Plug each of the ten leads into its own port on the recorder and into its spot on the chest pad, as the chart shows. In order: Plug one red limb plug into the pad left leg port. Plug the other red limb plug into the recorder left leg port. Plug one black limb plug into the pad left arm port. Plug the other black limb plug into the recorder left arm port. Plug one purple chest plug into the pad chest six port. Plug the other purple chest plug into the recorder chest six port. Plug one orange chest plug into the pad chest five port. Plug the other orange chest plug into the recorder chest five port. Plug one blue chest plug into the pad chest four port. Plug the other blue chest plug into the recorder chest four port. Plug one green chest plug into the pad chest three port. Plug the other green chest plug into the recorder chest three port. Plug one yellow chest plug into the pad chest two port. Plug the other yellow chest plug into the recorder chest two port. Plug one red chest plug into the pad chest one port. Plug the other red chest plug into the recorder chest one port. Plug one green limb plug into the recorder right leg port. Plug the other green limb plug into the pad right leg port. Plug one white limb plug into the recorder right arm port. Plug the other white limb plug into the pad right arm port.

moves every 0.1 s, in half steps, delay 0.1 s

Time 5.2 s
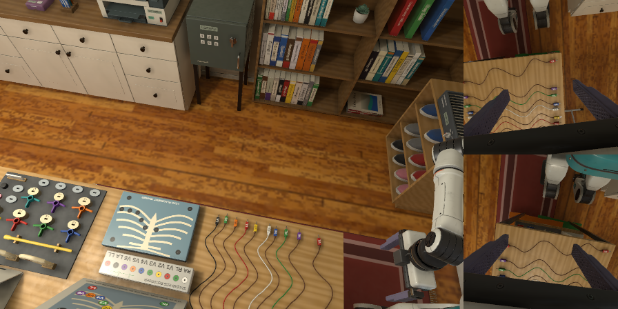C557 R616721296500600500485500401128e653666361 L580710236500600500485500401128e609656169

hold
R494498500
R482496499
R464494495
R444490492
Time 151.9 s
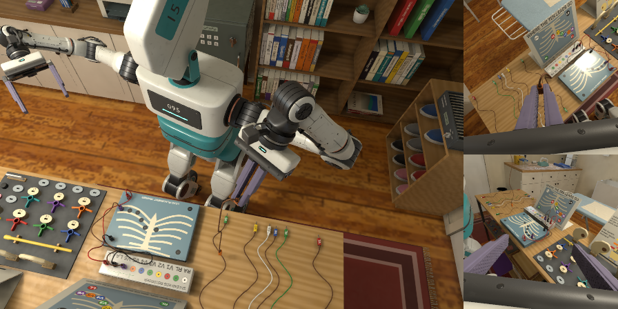C557 R344698428550544426417500444128e359711515 L507660323466587464428500570011e575661360

hold
L490508501500502500500
L478518504498506502500
L462532505498510504500
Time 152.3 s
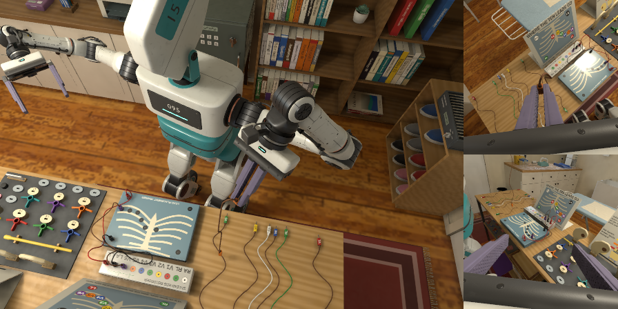C557 R344698428550544426417500444128e359711515 L507660323465587464429500570011e575661360

L447546508496514506500e510518501
L433558509496516506500e510520501
L423564512495520508500
L419568514495520508500
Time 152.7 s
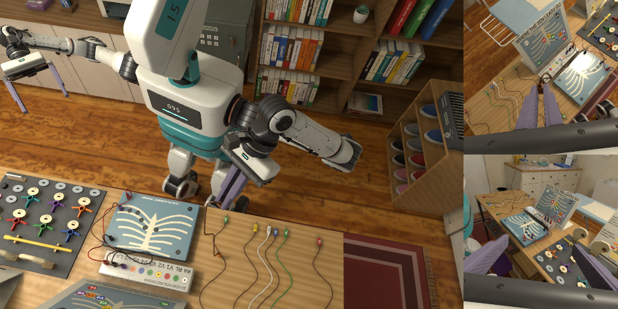C557 R344698428550544426417500444128e359711515 L496670325460585465435501576011e576664360

L421568514495520510500
L422566518495522510500
L422566522495522510500
L422566530495522510500
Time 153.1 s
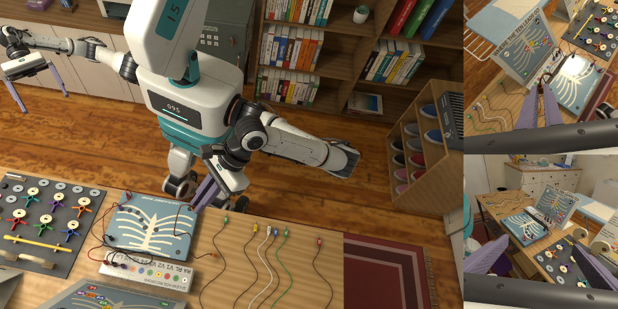C557 R344698428550544426417500444128e359711515 L478685328450581469448500585011e576669358

L421566534495520510500e489504487
L423564538497520510500
L425564538497522510500
L425564538497522508500
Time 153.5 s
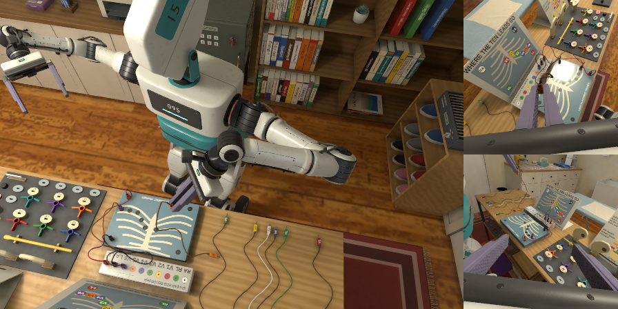C557 R344698428550544426417500444128e359711515 L461699336441577475462500592011e573670354

L425564540497520510500
L425566540497518510500e456500467
L427566537497516508500e447498464
L429570535500512506500e437504459
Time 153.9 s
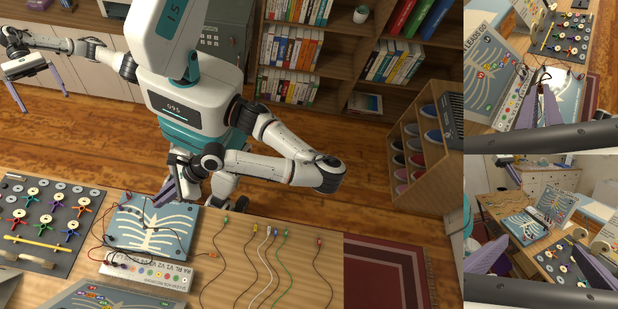C557 R344698428550544426417500444128e359711515 L445714344433572483476500597011e564670347

L431572535500508504500e425512456
L435574533e417516458
L438576529e411524461
L436574529e406538465
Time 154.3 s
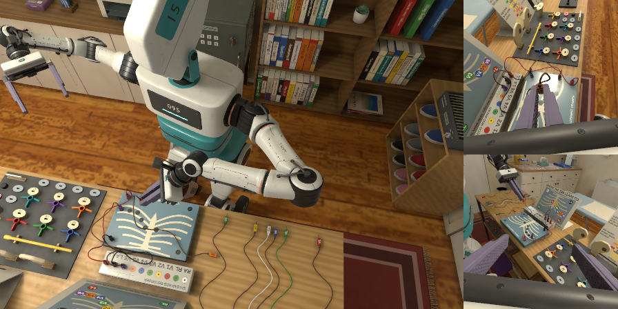C557 R344698428550544426417500444128e359711515 L430729352430571488482500598011e548672338

L436574529e406548471
L438574529e409554479
L440572530e413556487
L448568524
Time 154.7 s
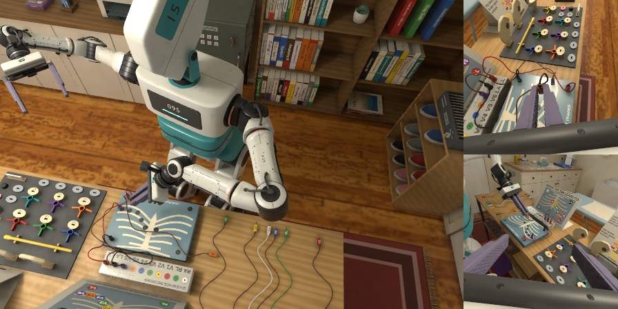C557 R344698428550544426417500444128e359711515 L416746359430571488483500598011e528681332

L458562519
L475556510
L488544505
L496528502
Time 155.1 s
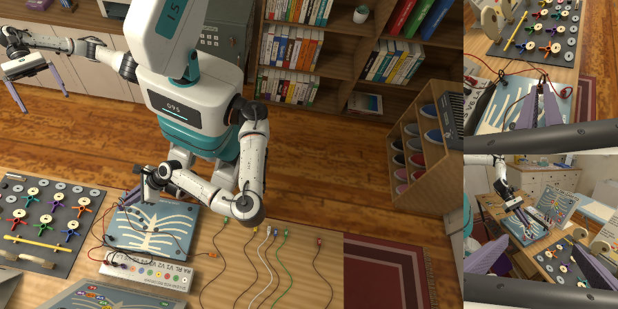C557 R344698428550544426417500444128e359710515 L408759363430571488482500598011e515693332

L498516500e496506500
L500508498
hold
hold
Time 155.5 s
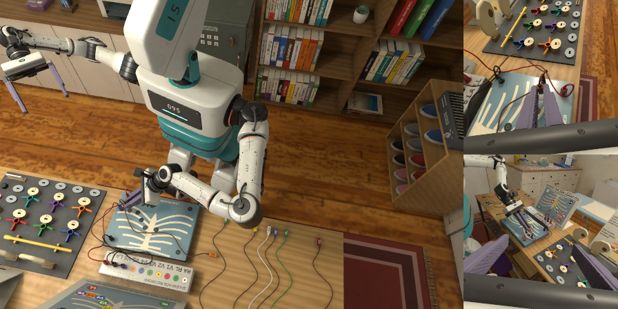C557 R344698428550544426417500444128e359711515 L407764364430570488482500598011e514696332

L500500500
L500502500
L500506498
L504510496500500502500
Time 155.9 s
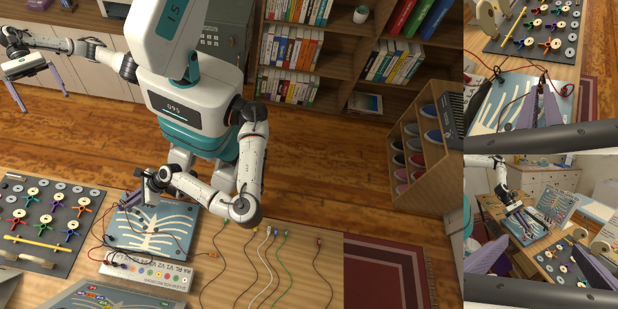C557 R344698428550544426417500444128e359711515 L407764364430570487482500598011e514696332

L504514496500500504500
L504518498500500504500
L500516498
L496514498
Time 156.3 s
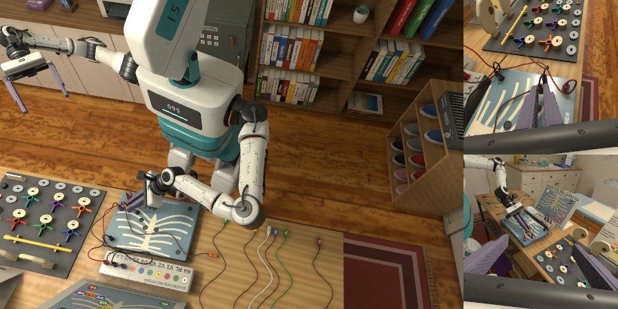C557 R344698428550544426417500444128e359711515 L408767363429569487482500598011e516700332

L496512498
L496514500
L498516500
L500520500
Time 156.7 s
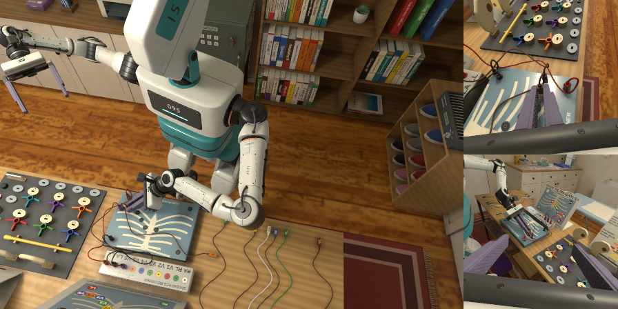C557 R344698428550544426417500444128e359711515 L407770363428569487482500598011e516702332

L500524498500500500500
L500524500e496512504
L500526498e494510504
L500524498e494504502
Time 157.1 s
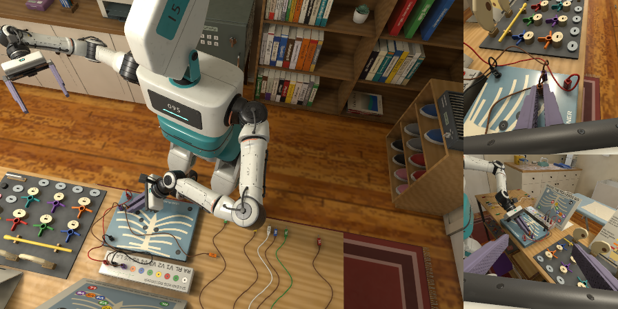C557 R344698428550544426417500444128e359711515 L407773363427568487483500598011e517705333

L500522498e494506502
hold
hold
hold
L500510500
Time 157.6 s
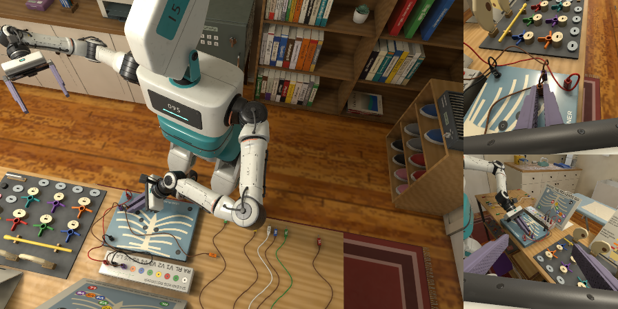C557 R344698428550544426417500444128e359711515 L407773363427567487483500599011e517705333

L500500500
L500498500
hold
hold
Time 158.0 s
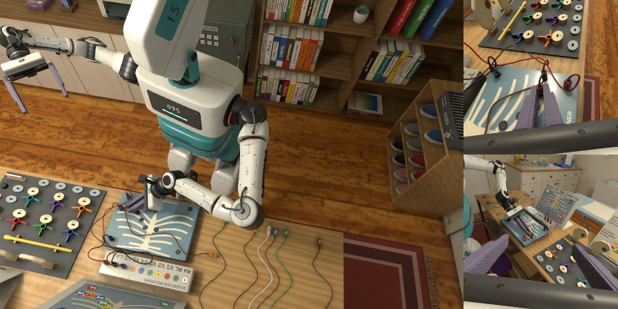C557 R343698428550544426417500444128e359711515 L407773363428569487483500598011e516704333

hold
L500500500
L500504500500500500510
L500504500500500500509
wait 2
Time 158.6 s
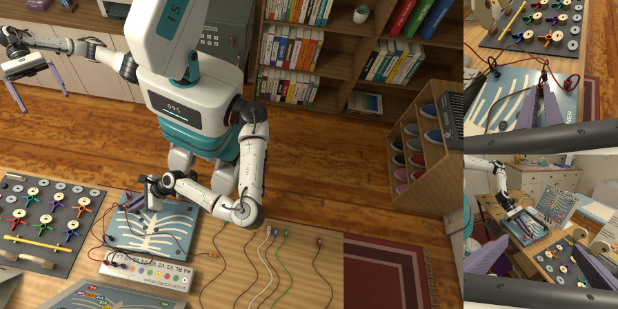C557 R344698428550544426417500444128e359711515 L407773363428569487482500598020e516704333

hold
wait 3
L504496500
L510490501
L518482501
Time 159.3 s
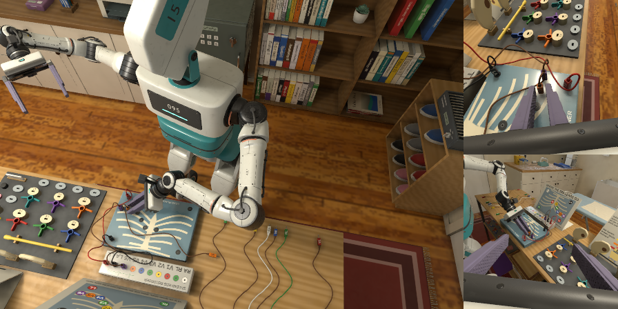C557 R344698428550544426417500444128e359711515 L407773363428569487482500598020e516704333

L526476504
L532468506
L534462507e526466496
L532450504
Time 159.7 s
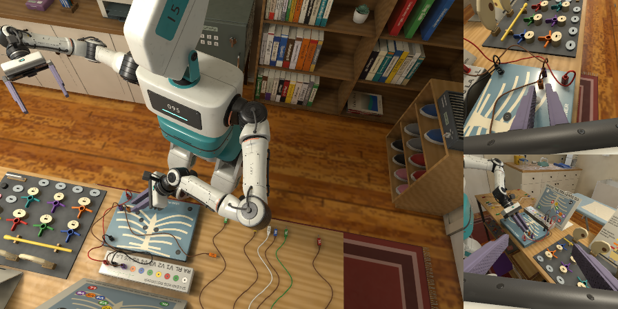C557 R344698428550544426417500444128e359711515 L413767364428569487482500598020e521701332

L528438504
L524424504500500498500
L522414502e524426502
L532424496501502492500
